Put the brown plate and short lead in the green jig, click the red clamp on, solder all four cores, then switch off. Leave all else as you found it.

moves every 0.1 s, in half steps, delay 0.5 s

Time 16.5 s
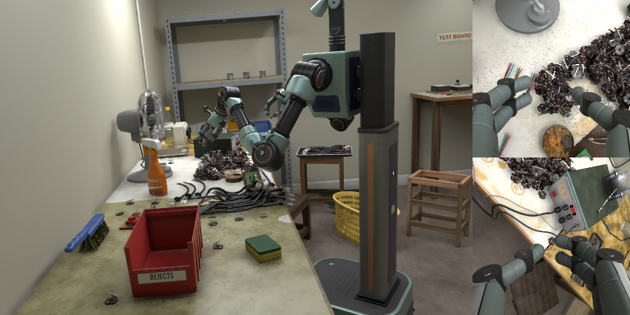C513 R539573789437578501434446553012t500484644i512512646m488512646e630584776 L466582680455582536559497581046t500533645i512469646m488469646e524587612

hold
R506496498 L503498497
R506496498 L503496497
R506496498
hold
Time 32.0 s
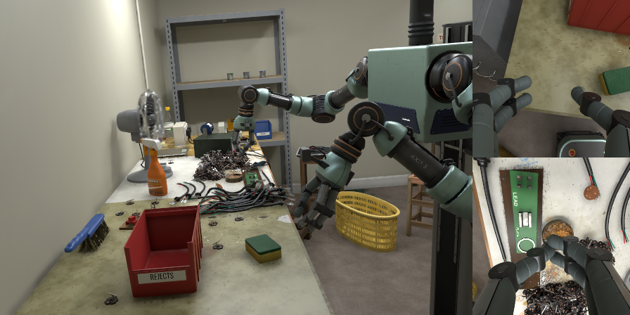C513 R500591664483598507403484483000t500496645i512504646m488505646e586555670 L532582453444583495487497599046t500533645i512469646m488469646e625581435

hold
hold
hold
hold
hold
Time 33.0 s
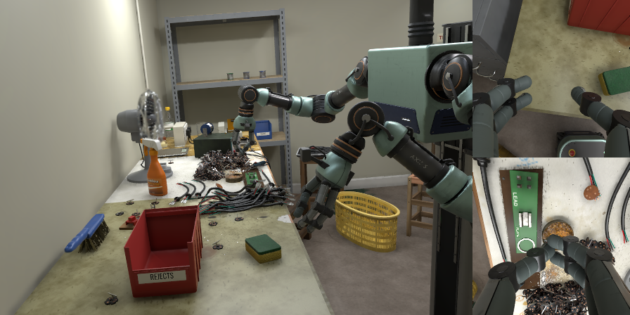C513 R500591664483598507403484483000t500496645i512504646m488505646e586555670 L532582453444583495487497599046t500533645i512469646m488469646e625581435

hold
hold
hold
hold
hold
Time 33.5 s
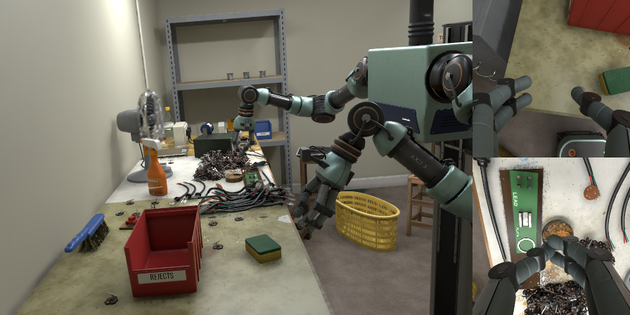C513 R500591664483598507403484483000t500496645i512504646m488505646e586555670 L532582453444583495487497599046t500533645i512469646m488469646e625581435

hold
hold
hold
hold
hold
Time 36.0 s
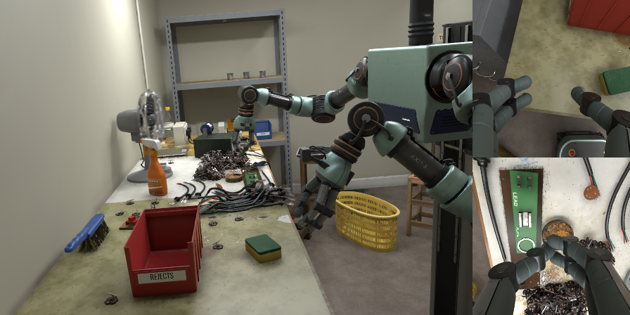C513 R500591664483598507403484483000t500496645i512504646m488505646e586555670 L532582453444583495487497599046t500533645i512469646m488469646e625581435

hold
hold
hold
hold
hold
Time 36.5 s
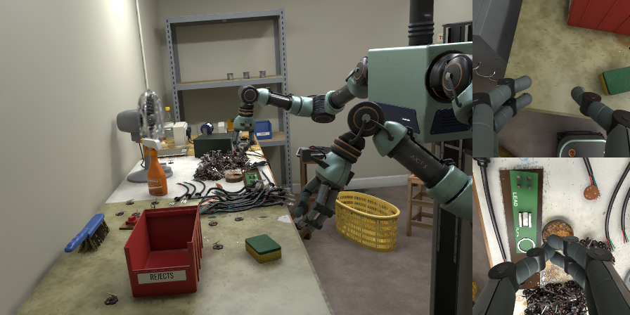C513 R500591664483598507403484483000t500496645i512504646m488505646e586555670 L532582453444583495487497599046t500533645i512469646m488469646e625581435

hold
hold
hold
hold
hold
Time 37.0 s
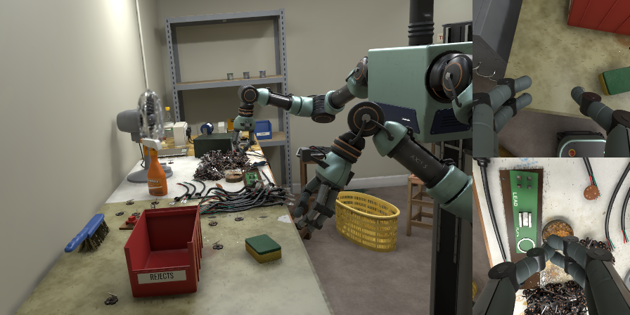C513 R500591664483598507403484483000t500496645i512504646m488505646e586555670 L532582453444583495487497599046t500533645i512469646m488469646e625581435

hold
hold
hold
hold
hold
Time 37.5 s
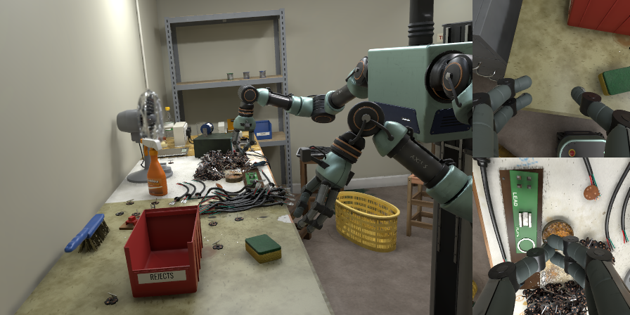C513 R500591664483598507403484483000t500496645i512504646m488505646e586555670 L532582453444583495487497599046t500533645i512469646m488469646e625581435

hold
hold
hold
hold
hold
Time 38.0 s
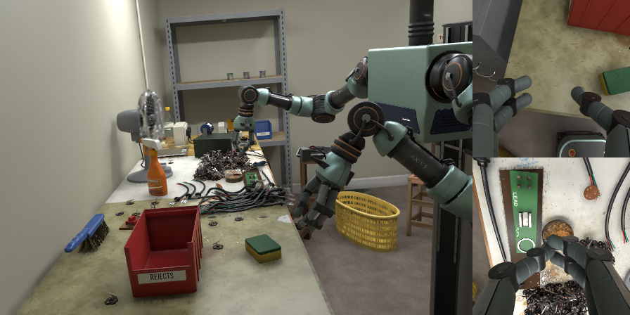C513 R500591664483598507403484483000t500496645i512504646m488505646e586555670 L532582453444583495487497599046t500533645i512469646m488469646e625581435

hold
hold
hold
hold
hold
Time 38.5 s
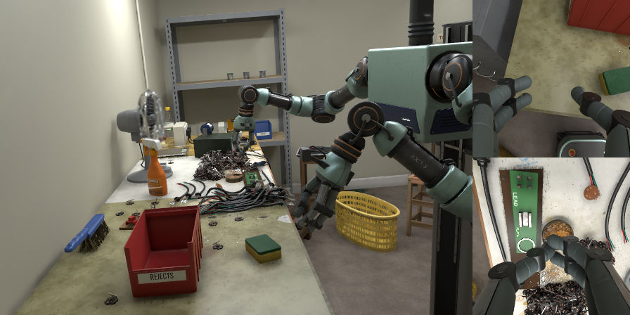C513 R500591664483598507403484483000t500496645i512504646m488505646e586555670 L532582453444583495487497599046t500533645i512469646m488469646e625581435

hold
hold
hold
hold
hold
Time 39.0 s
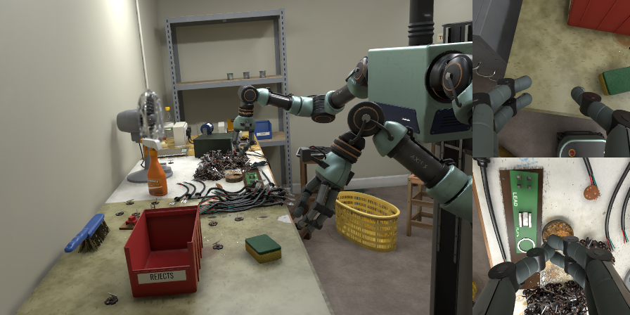C513 R500591664483598507403484483000t500496645i512504646m488505646e586555670 L532582453444583495487497599046t500533645i512469646m488469646e625581435

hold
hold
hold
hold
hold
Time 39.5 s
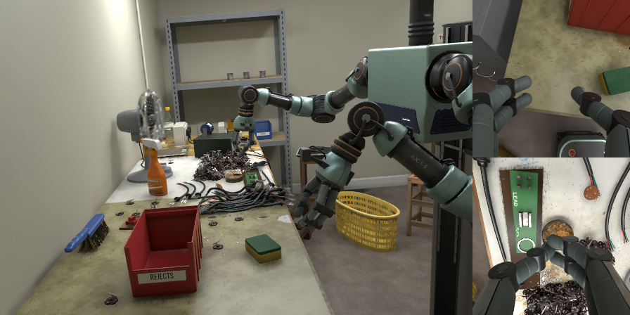C513 R500591664483598507403484483000t500496645i512504646m488505646e586555670 L532582453444583495487497599046t500533645i512469646m488469646e625581435

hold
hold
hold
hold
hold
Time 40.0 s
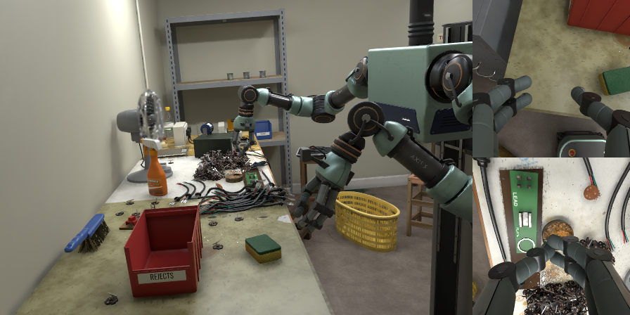C513 R500591664483598507403484483000t500496645i512504646m488505646e586555670 L532582453444583495487497599046t500533645i512469646m488469646e625581435

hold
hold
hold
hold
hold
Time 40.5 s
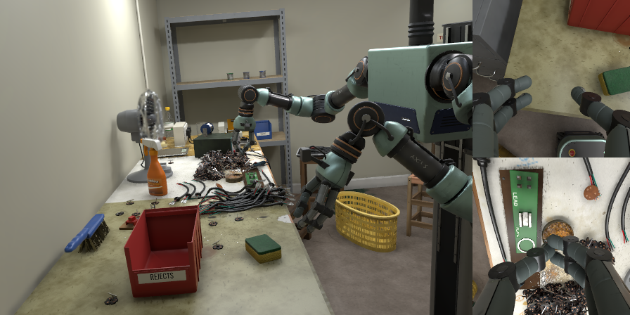C513 R500591664483598507403484483000t500496645i512504646m488505646e586555670 L532582453444583495487497599046t500533645i512469646m488469646e625581435

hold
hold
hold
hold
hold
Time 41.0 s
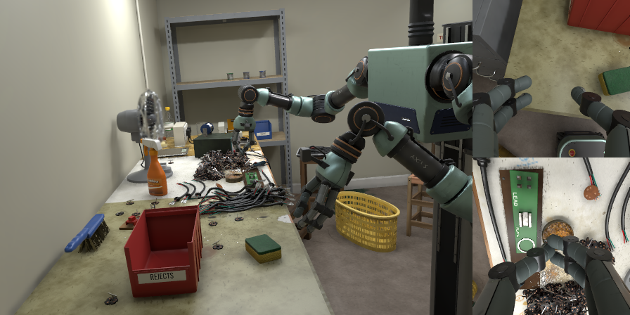C513 R500591664483598507403484483000t500496645i512504646m488505646e586555670 L532582453444583495487497599046t500533645i512469646m488469646e625581435

hold
hold
hold
hold
hold
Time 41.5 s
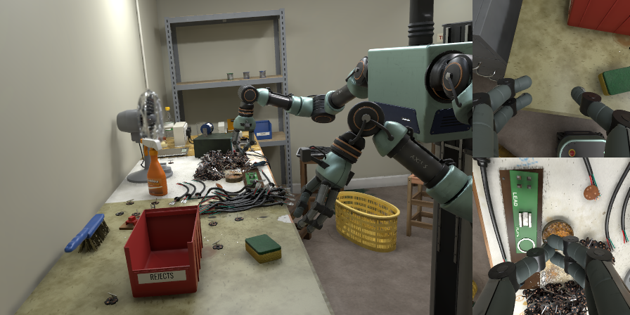C513 R500591664483598507403484483000t500496645i512504646m488505646e586555670 L532582453444583495487497599046t500533645i512469646m488469646e625581435

hold
hold
hold
hold
hold
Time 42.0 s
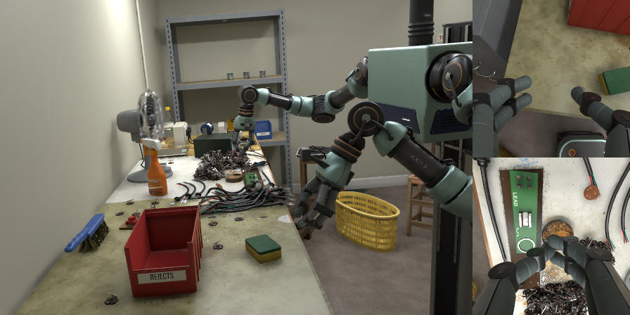C513 R500591664483598507403484483000t500496645i512504646m488505646e586555670 L532582453444583495487497599046t500533645i512469646m488469646e625581435

hold
hold
hold
hold
hold
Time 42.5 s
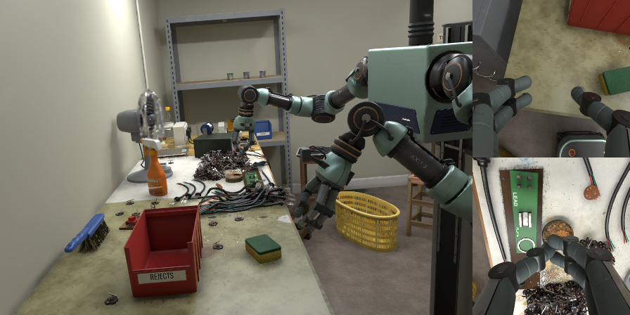C513 R500591664483598507403484483000t500496645i512504646m488505646e586555670 L532582453444583495487497599046t500533645i512469646m488469646e625581435

hold
hold
hold
hold
hold
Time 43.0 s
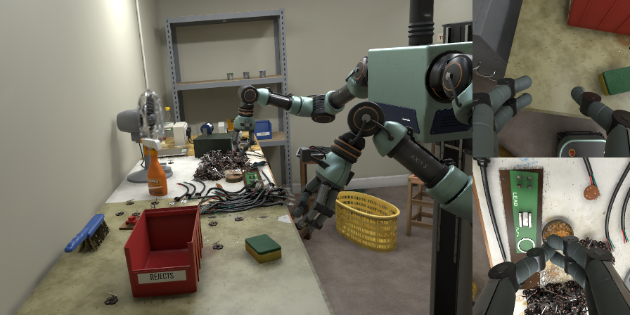C513 R500591664483598507403484483000t500496645i512504646m488505646e586555670 L532582453444583495487497599046t500533645i512469646m488469646e625581435

hold
hold
hold
hold
hold
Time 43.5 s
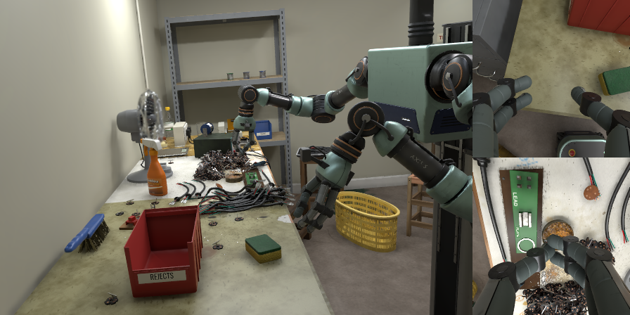C513 R500591664483598507403484483000t500496645i512504646m488505646e586555670 L532582453444583495487497599046t500533645i512469646m488469646e625581435

hold
hold
hold
hold
hold
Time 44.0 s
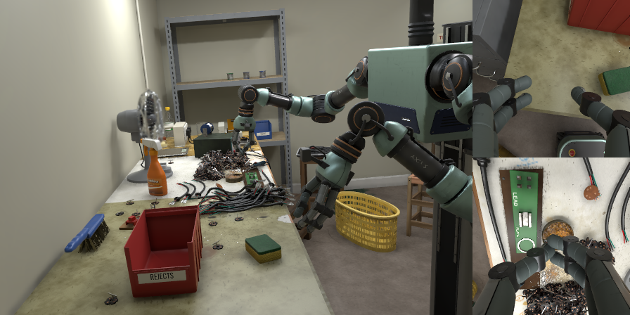C513 R500591664483598507403484483000t500496645i512504646m488505646e586555670 L532582453444583495487497599046t500533645i512469646m488469646e625581435

hold
hold
hold
hold
hold
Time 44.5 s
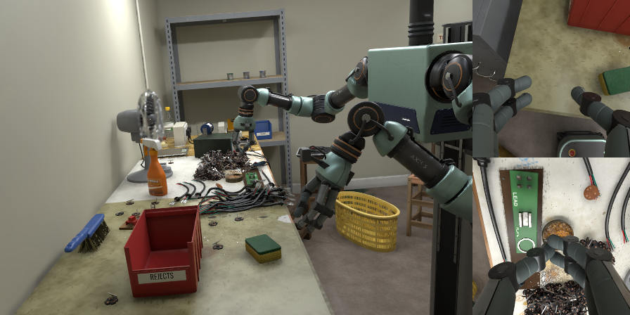C513 R500591664483598507403484483000t500496645i512504646m488505646e586555670 L532582453444583495487497599046t500533645i512469646m488469646e625581435

hold
hold
hold
hold
hold
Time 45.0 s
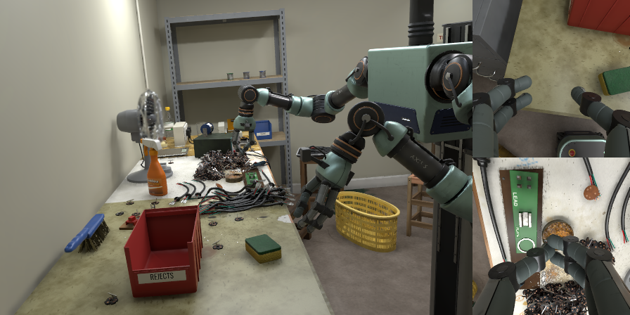C513 R500591664483598507403484483000t500496645i512504646m488505646e586555670 L532582453444583495487497599046t500533645i512469646m488469646e625581435

hold
hold
hold
hold
hold
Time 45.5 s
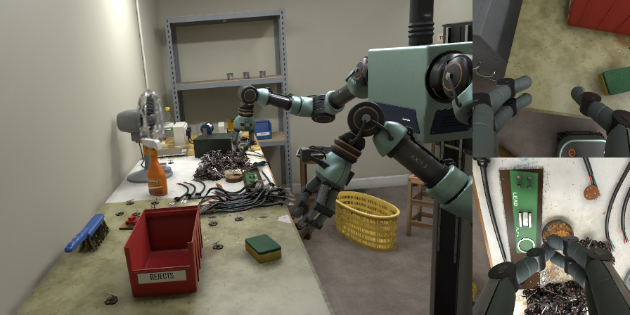C513 R500591664483598507403484483000t500496645i512504646m488505646e586555670 L532582453444583495487497599046t500533645i512469646m488469646e625581435

hold
hold
hold
hold
hold
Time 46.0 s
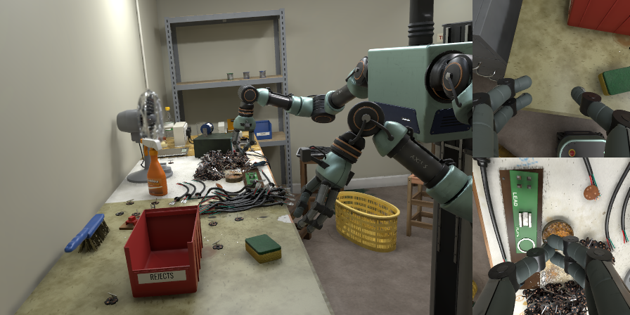C513 R500591664483598507403484483000t500496645i512504646m488505646e586555670 L532582453444583495487497599046t500533645i512469646m488469646e625581435

hold
hold
hold
hold
hold
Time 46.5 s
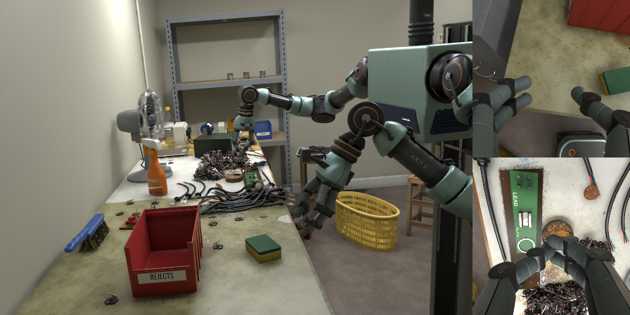C513 R500591664483598507403484483000t500496645i512504646m488505646e586555670 L532582453444583495487497599046t500533645i512469646m488469646e625581435

hold
hold
hold
hold
hold
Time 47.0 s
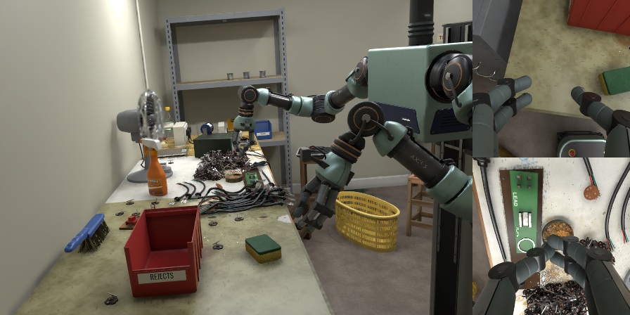C513 R500591664483598507403484483000t500496645i512504646m488505646e586555670 L532582453444583495487497599046t500533645i512469646m488469646e625581435

hold
hold
hold
hold
hold
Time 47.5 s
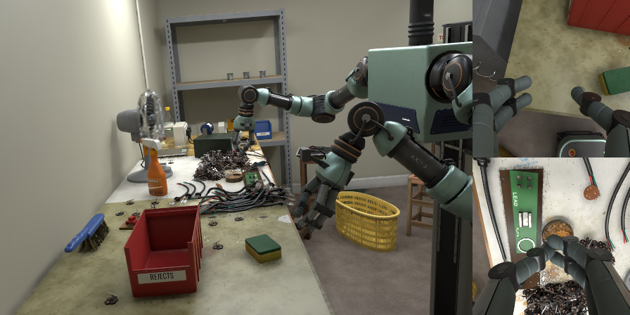C513 R500591664483598507403484483000t500496645i512504646m488505646e586555670 L532582453444583495487497599046t500533645i512469646m488469646e625581435

hold
B505496498
B514489495
B520484493
B517486494
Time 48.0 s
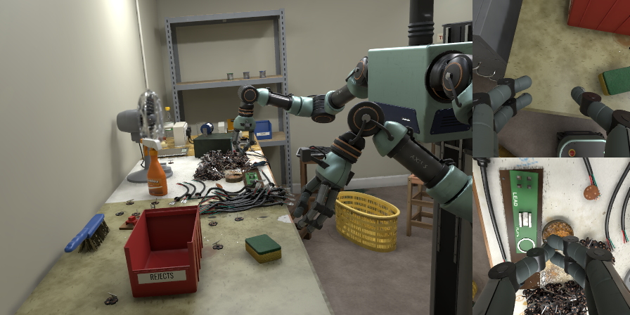C513 R500591664483598507403484483000t500496645i512504646m488505646e586555670 L532582453444583495487497599046t500533645i512469646m488469646e625581435

hold
hold
hold
hold
hold
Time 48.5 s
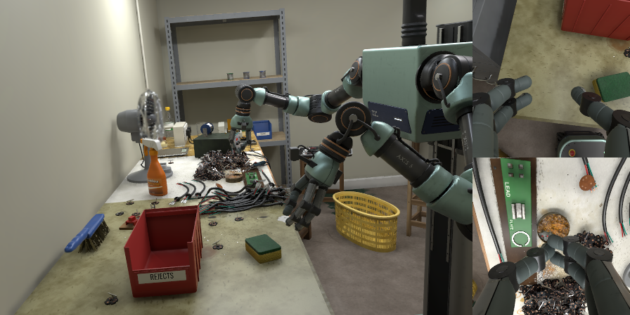C513 R496591669483598507403484484000t500496645i512504646m488505646e583555674 L524582458444583496488497599046t500533645i512469646m488469646e619581439

hold
hold
hold
hold
hold
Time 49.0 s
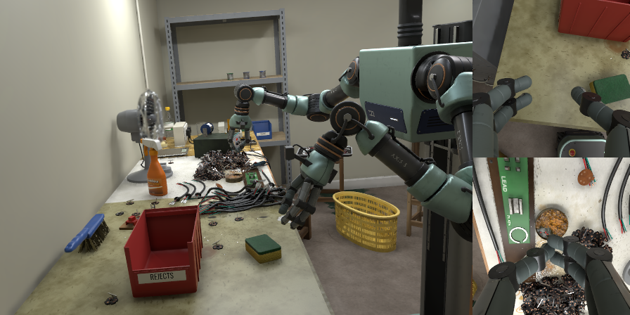C513 R496590670482598508403484484000t500496645i512504646m488505646e581555676 L524582459444582496489497599046t500533645i512469646m488469646e616580439

hold
hold
hold
hold
hold
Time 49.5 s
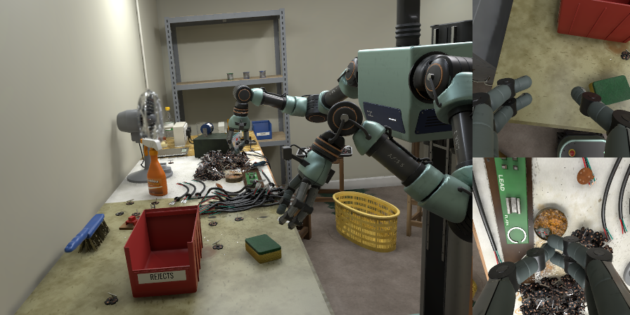C513 R495591670483598507403484485000t500496645i512504646m488505646e581555676 L523582459444583496489497599046t500533645i512469646m488469646e616581440

hold
hold
hold
hold
hold
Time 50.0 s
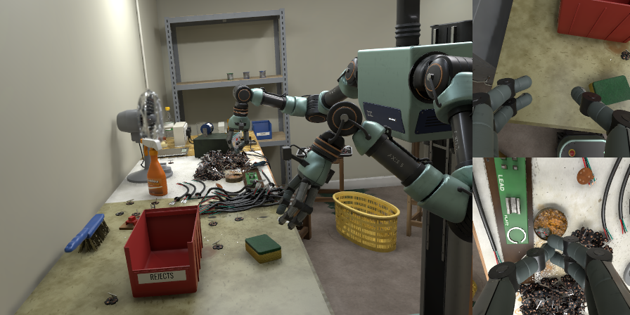C513 R495591670483598507403484485000t500496645i512504646m488505646e581555676 L523582459444583496489497599046t500533645i512469646m488469646e616581440

hold
hold
hold
hold
hold
